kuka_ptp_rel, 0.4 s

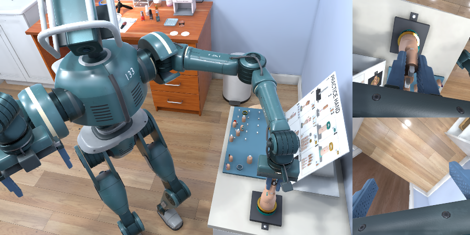R joints -5 125 38 117 -45 98 -136, 306 -282 490, 0 0 -100, 0 100 0, 110. L joints 88 38 -94 72 -90 85 -17, 564 255 213, 0 0 -100, -78 -63 0, 17. Torso joints 404. Base. Camera 837 -217 1036, -61 36 -70, 59 80 -10

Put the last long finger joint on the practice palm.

L: PTP_REL {A1 -1.41, A2 -0.27, A3 -0.36, A4 -0.51, A5 -0.62, A6 -1.50, A7 -0.16}
L: GRIP(11.5)
